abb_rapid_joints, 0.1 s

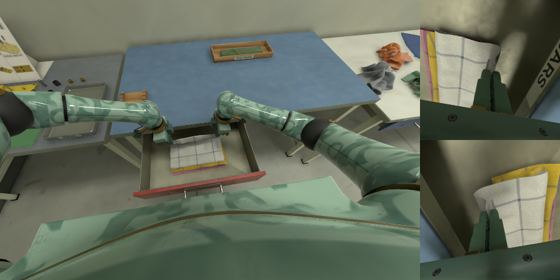R joints 49 25 -68 86 82 -96 -8, 452 -98 819, 1 14 -99, -100 -1 -1, 2. L joints 85 26 -123 88 99 -54 -11, 448 128 818, 0 -14 -99, 100 0 0, 2. Torso joints 385. Base. Camera 114 -10 1402, 47 -7 -88, -15 -99 0
T_ROB_R: MoveAbsJ [49.2,24.5,-68.0,86.0,82.4,-95.6,-7.9], vmax, fine, tool0;
T_ROB_R: g_MoveTo 2.3;
T_ROB_L: MoveAbsJ [85.4,25.9,-122.8,88.0,99.3,-53.6,-11.0], vmax, fine, tool0;
T_ROB_L: g_MoveTo 2.4;
Set_torso [384.5];
Set_base [0.0,0.0,0.0];

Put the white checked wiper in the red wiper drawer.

T_ROB_R: MoveAbsJ [47.7,25.3,-68.5,87.6,81.5,-94.9,-7.1], vmax, fine, tool0;
T_ROB_R: g_MoveTo 0.3;
T_ROB_L: MoveAbsJ [84.7,26.4,-124.0,90.3,95.8,-52.2,-7.9], vmax, fine, tool0;
T_ROB_L: g_MoveTo 1.4;
